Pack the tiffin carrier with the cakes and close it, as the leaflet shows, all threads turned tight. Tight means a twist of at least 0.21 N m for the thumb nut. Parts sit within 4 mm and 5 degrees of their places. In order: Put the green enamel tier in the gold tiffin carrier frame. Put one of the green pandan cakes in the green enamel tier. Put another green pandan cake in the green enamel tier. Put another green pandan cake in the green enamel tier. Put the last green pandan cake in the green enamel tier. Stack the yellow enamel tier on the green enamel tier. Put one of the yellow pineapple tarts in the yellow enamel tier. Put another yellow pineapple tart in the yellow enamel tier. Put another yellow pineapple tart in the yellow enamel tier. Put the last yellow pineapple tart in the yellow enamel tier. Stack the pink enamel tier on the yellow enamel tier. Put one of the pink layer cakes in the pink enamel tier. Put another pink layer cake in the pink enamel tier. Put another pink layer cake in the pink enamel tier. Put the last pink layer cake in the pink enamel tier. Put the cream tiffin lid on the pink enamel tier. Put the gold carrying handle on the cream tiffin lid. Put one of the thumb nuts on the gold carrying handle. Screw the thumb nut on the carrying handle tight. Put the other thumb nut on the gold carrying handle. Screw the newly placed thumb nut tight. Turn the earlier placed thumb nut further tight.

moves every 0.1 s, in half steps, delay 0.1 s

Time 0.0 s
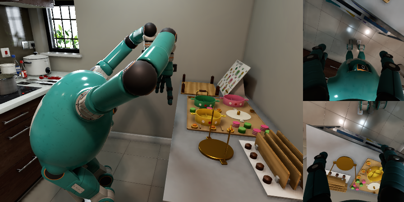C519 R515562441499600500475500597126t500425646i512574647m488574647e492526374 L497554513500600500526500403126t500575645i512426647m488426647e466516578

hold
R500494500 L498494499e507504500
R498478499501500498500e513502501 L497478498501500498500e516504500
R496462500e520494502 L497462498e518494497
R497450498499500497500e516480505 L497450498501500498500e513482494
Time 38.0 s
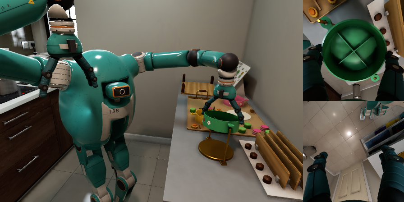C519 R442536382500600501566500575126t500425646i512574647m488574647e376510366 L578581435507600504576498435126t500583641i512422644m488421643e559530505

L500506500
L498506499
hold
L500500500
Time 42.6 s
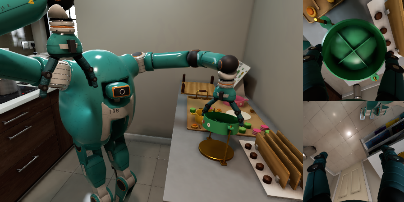C519 R442536382500600501566500575126t500425646i512574647m488574647e376510366 L578583435507600504576498435126t500583641i512422644m488421643e559531504

hold
L500500500501500498500
L500500500505500496500
L498498499508500495500
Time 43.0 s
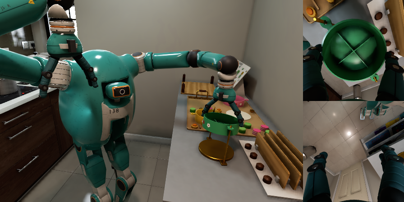C519 R442536382500600501566500575126t500425646i512574647m488574647e376510366 L578583435508600505575498434126t500583641i512422644m488421643e559531504

L499498497508500498500
L500500500508500498500
L500500500507500497500
L500500500507500497500
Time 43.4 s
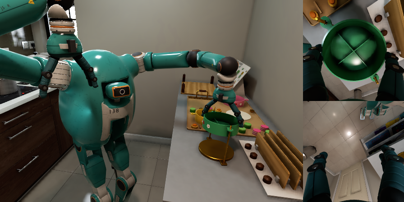C519 R442536382500600501566500575126t500425646i512574647m488574647e376510366 L578584435510599511575500434126t500583641i512422644m488421643e558530501

L498500499507500497500
hold
L500498500501500498500
hold
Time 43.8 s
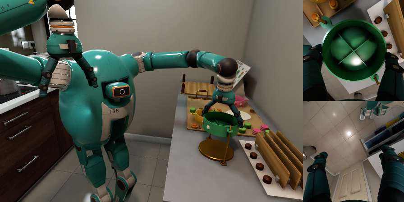C519 R442536382500600501566500575126t500425646i512574647m488574647e376510366 L578584435512598515575501434126t500583641i512422644m488421643e557530499

hold
L500518500
L498538499
L498550499502500501500
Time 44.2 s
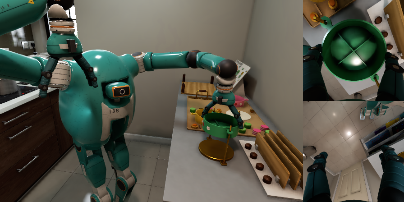C519 R442536382500600501566500575126t500425646i512574647m488574647e376510366 L578587435512598515575501434126t500583641i512422644m488421643e557531499

L500550500
L500552500
L498554499501500498500
L498552499
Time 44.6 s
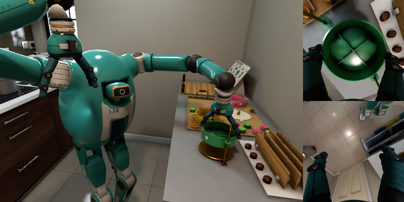C519 R442536382500600501566500575126t500425646i512574647m488574647e376510366 L578598435512598516576501435126t500583641i512422644m488421643e558537498

L500548500
L500536500
L500524500
L500516500
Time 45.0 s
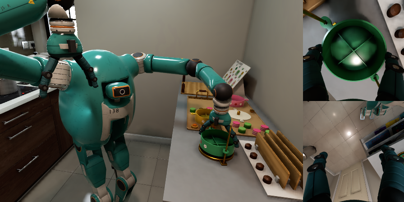C519 R442536382500600501566500575126t500425646i512574647m488574647e376510366 L578608434512598516576501435126t500583641i512422644m488421643e557542498

L499512502
L498506499
hold
L500498500
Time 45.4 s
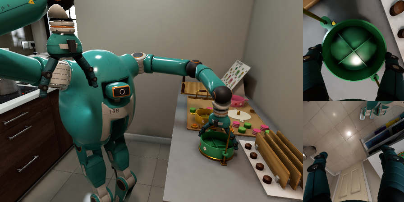C519 R442536382500600501566500575126t500425646i512574647m488574647e376510366 L578610434512598516576501435126t500583641i512422644m488421643e557543497

Li500524508
Lt500480507i500518506m500518506
Lt500493503i500506502m500506502
Lt500501500i500499500m500499500
Lt500502499i500498498m500498498
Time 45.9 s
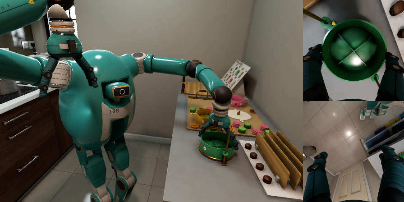C519 R442536382500600501566500575126t500425646i512574647m488574647e376510366 L578610435512598516576501435126t500584640i512422644m488421643e557543497

Lt500502499i500496498m500497498
Lt500503497i500496497m500496497
L500502500t500508493i500490493m500490493
Lt500506495i500492495m500493495
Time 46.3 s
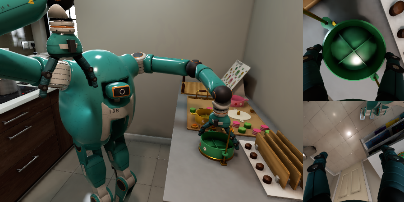C519 R442536382500600501566500575126t500425646i512574647m488574647e376510366 L578610435512598516576501435126t500586639i512418642m488417641e557543497

Li500494496m500495497
Lt500501500m500498499
L500496500
L500478500t500499501
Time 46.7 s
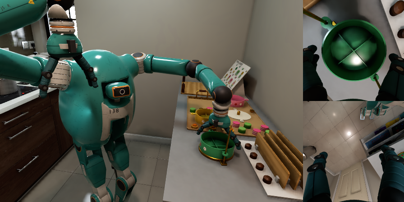C519 R442537382500600501566500575126t500425646i512574647m488574647e376510366 L578610435512598516576501435126t500592634i512410636m488410636e557543497

L500458500
L500448500
L500450500
L500468500
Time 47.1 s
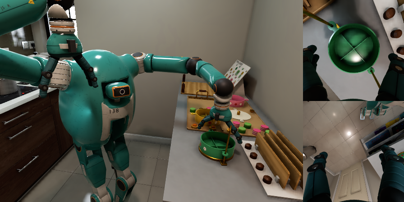C519 R442536382500600501566500575126t500425646i512574647m488574647e376510366 L578601434513598516576501435126t500592635i512410636m488410636e558540498

hold
hold
hold
L485500524500506500500t500496503i500504503m500504503e508488529
L471498552499516502500t500488508i500512508m500512508
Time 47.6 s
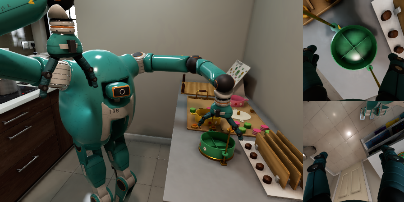C519 R442537382500600501566500575126t500425646i512574647m488574647e376510366 L578599435512598516576501435126t500592635i512410636m488410636e558538498

L459496576497524505500t500488508
L450498591497528505500t500488507i500512507m500512507
L445498595497530505500t500490505i500511505m500511505
L445498598496530507500t500491503i500511503m500511503
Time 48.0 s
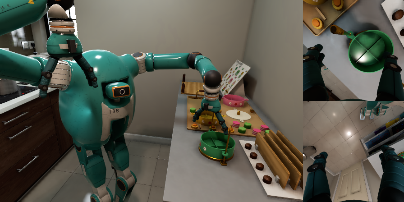C519 R442536382500600501566499575126t500425646i512574647m488574647e376510366 L570598449514598512564501423126t500580643i512421644m488421644e561534516

L450496598498530508500i500509502m500509502
L456496600499530506500t500495500i500513500m500513500
L464498602499530506500t500496500i500511500m500512500
L474498606498530508500t500491500i500511500m500511500
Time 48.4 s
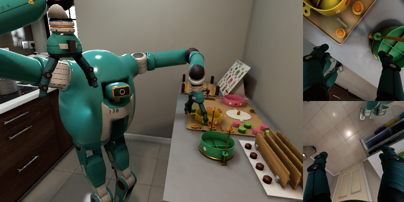C519 R442536382500600501566499575126t500425646i512574647m488574647e376510366 L559598471512599507544500410119t500571646i512434647m488434647e560531541

L484498607498530508500t500490500i500511500m500512500
L495498609499530506500t500490500i500511500m500512500
L507498607499530506500t500492500i500511500m500512500
L521498604497530505500t500492500i500511500m500512500
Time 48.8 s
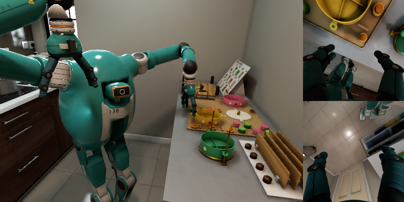C519 R442536382500600501566499575126t500425646i512574647m488574647e376510366 L556597495509600503522501402094t500560646i512449647m488449647e549525566

L532500601499530506500t500492500i500511500m500512500
L542500600500530504500t500491500i500512500m500512500
L548500599500532504500t500490500i500512500m500506500
L549504597500532504500t500490500i500505500m500505500e451486531
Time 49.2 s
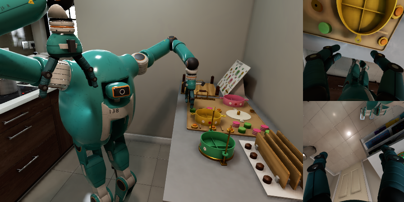C519 R442536382500600501566499575126t500425646i512574647m488574647e376510366 L562597518505600500500500400071t500550646i512461647m488463647e531516583

L546522591500530504500t500490500i500505500m500504500
L539538578501530503500t500490500
L523550551502526504500t500499500m500502500
L510550522502518504500t500494499i500506499m500506499
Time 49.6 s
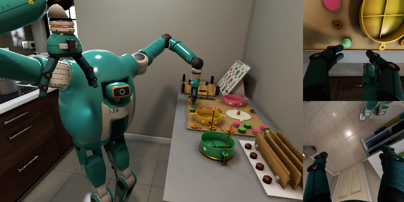C519 R442536382500600501566500575126t500425646i512574647m488574647e376510366 L572601537501600499477499403053t500538646i512468647m488468647e524514588

L501532505502510501500t500498500i500501500m500501500
Lt500492499i500505499m500505499
L498500499t500497500i500498500m500498500
hold
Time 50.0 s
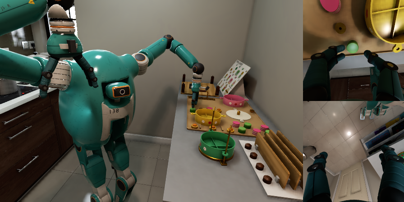C519 R442536382500600501566500575126t500425646i512574647m488574647e376510366 L573608540500600500468500405045t500534646i512472647m488471646e526515587

L501502498
L504518500
L508536502
L506542501
